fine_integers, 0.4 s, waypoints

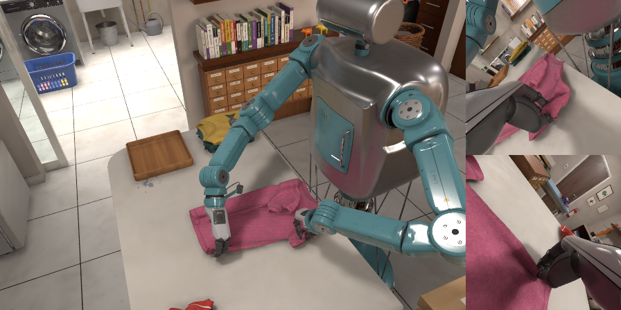R 576 121 15, 20 1 -98, 14 99 4, 0, tips 12 45 122, 21 52 125, 3 55 125. L 316 180 17, 0 0 -100, -7 100 0, 0, tips 17 -42 123, 26 -56 125, 4 -52 124. Base. Camera 716 799 899, -23 -76 -61, -94 34 -7
57561,12104,1550,2174,29363,374,0,1200,4495,12176,2137,5195,12476,299,5450,12490,31560,18032,1663,1068,-31376,33,0,1719,-4249,12283,2619,-5610,12530,432,-5217,12354,0,0,0

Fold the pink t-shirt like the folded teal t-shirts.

57640,11574,2902,2152,29356,150,0,1757,6185,11485,2000,3866,11868,423,4662,12105,31550,17003,5473,1050,-31388,4,0,1836,-6738,11088,2000,-3797,11699,462,-4521,12062,-14,12,0
